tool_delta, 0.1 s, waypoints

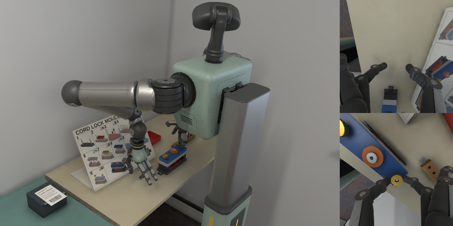R 133 909 1506, 0 100 0, -23 0 97, 25, tips 0 -21 145, 23 98 133, 0 22 147, -23 99 133. L -85 925 1232, 0 100 0, -80 0 60, 42, tips 0 30 145, 23 -102 129, 0 -29 147, -23 -100 131. Base. Camera 1018, 3 44 90, 100 -8 0

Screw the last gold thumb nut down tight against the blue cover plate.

R500499500500500557483t500508497i500499500m500482494r500499501 L500500500500500500501t500499500i500500500m500500500r500497497 B500500500
